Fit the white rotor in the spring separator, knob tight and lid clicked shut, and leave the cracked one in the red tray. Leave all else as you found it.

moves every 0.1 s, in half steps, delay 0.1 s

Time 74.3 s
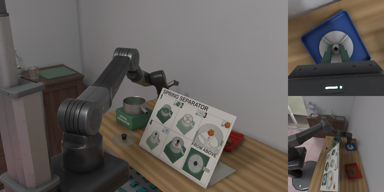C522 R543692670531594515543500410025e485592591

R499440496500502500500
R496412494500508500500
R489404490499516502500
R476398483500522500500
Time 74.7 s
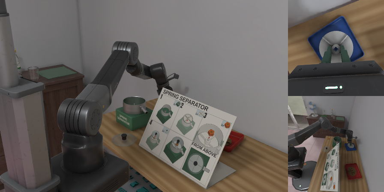C522 R542676669532594513537500407025e484581588

R464402476500522500500
R457406472500522500500
R454408469500524500500
R444416465497524501500
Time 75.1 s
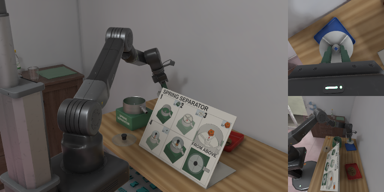C522 R533656663534594508521501402025e477564582

R434428459497522501500
R425448454500520500500
R416468449500518500500
R411490447500516500500
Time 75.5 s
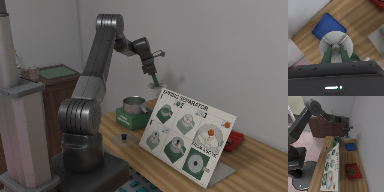C522 R518645654534594503506501400025e468550575

R409504446499516502500
R409512446499514502500
R413516448500512500500
R430528458500510500500
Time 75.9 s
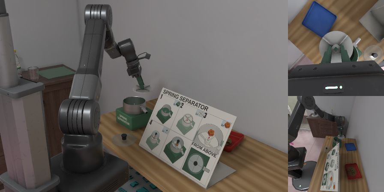C522 R498647643535594499495501400025e458542569

R451538470499510502500
R476546483
R492544493500504500500
R499526496500502500500
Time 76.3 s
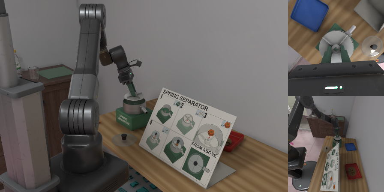C522 R492656639534594497490500400025e454544571

hold
hold
R501516496
R501534496
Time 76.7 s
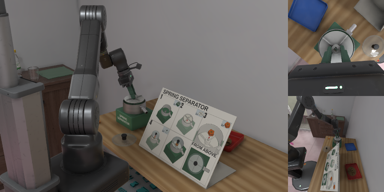C522 R491659639534594497490500401025e455545572

R501536496
R499524497
R499518496
R501518498
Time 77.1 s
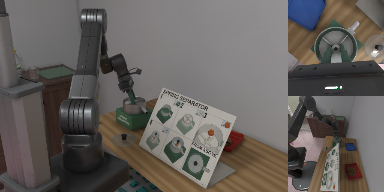C522 R491666639534594497490500400025e455548575

R501520498
R501522498
R499522497
R501520498
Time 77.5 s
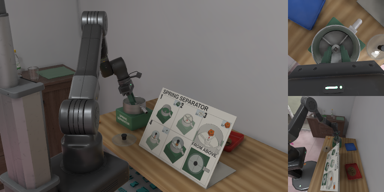C522 R491671639534594497490500401025e455551577

hold
R501502496
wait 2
R501502496500500500518
hold
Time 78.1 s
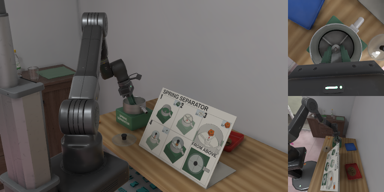C522 R491672639534594497490500400025e455552578

hold
hold
hold
hold
R499468497
